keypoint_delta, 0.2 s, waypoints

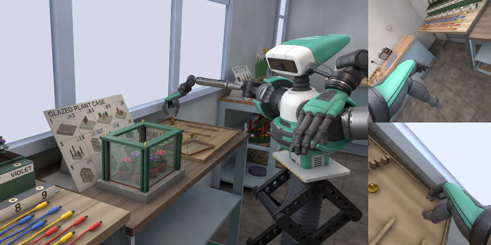R -52 460 1864, 1 100 0, -96 1 29, 34, tips 15 22 125, 24 71 125, 7 71 125, -10 40 66, -21 39 60. L 315 248 764, 0 100 -1, 81 0 58, 96, tips 15 12 123, 21 -106 124, 4 -106 125, -13 -107 122, -28 -104 102. Base. Camera 550, 1 26 96, 100 -5 0

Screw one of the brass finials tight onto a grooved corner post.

R506519542503501504493500501t500501500i500501500m500501500r500500500l500499499 L499500500501500500501501500 B500500500
